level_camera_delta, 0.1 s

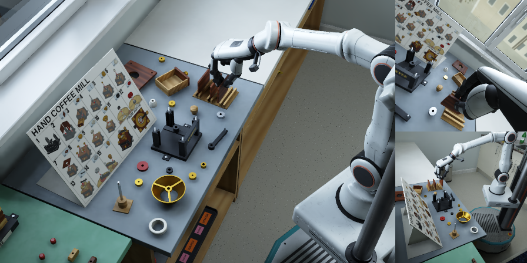R 81 1261 1364, -10 99 5, -87 -11 48, 2, tips 21 54 177, 34 77 178, 9 78 178, -14 60 79, -31 59 72. Base. Camera 1389, 0 74 67, 100 1 0

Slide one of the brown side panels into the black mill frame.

R475479476495499490498t502513496i499494498m500495498r500500500l501500501 B500500500
